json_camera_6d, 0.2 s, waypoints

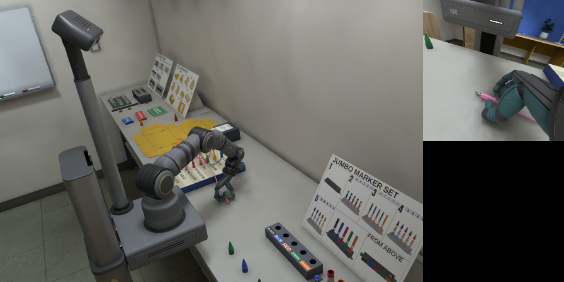R 65 262 1632, 28 95 -9, -94 26 -22, 13, tips 14 21 91, 14 57 91, 6 36 62. Base. Camera 981, -14 -88 -45
{"arm": {"position": [0.065, 0.262, 1.632], "rotation": [0.187, -0.147, -0.971, -0.940, 0.259, -0.220], "gripper": 0.013, "thumb": [0.014, 0.021, 0.091], "index": [0.014, 0.057, 0.091], "middle": [0.006, 0.036, 0.062]}, "base": [0.000, 0.000, 0.000]}

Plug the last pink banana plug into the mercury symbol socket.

{"arm": {"position": [0.067, 0.270, 1.633], "rotation": [0.184, -0.139, -0.973, -0.941, 0.263, -0.215], "gripper": 0.013, "thumb": [0.014, 0.021, 0.091], "index": [0.014, 0.057, 0.091], "middle": [0.006, 0.036, 0.062]}, "base": [0.000, 0.001, 0.000]}
